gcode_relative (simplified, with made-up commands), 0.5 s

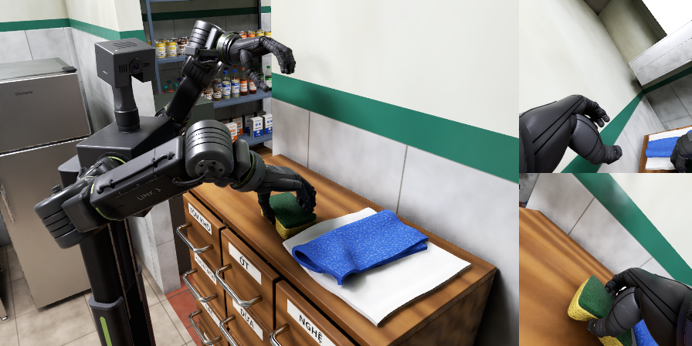R 562 -392 23, 19 15 -97, 76 60 24, 46, tips 14 12 105, 17 69 106, 3 71 105, -11 70 103, -22 67 94. L 518 -249 225, 57 -46 -68, -72 13 -68, 40, tips 13 -13 104, 18 -65 105, 3 -66 106, -11 -66 102, -24 -67 92. Camera 636 -974 382, -18 88 -44, 98 19 -2

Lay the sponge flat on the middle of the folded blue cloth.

T1 G91 G1 X0.8 Y0.6 Z33.4 A0.1 B0.1 C-2.5 S32.9
T1 M100 (thumb) -0.8 -8.3 1.0
T1 M100 (index) -0.1 1.3 0.1
T1 M100 (ring) -0.4 -2.8 -0.8
T1 M100 (little) 0.6 -3.2 0.1
T2 G91 G1 X0.0 Y0.0 Z0.0 A0.0 B0.0 C0.0 S40.0
